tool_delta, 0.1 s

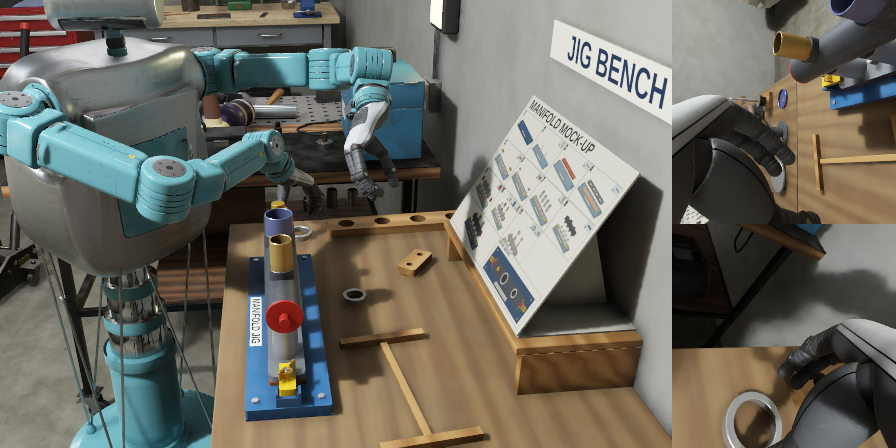R -93 663 1453, 0 100 0, 70 0 72, 72, tips 15 3 125, 21 90 125, 5 90 125. L 76 451 1112, 44 84 -32, 57 1 82, 45, tips 15 -17 124, 21 -77 125, 4 -77 125. Base. Camera 713, 0 43 90, 100 1 0

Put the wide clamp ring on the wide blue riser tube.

R499500505500500500501t500500500i500500500m500500500 L500500500500500500501t500500500i500500500m500500500
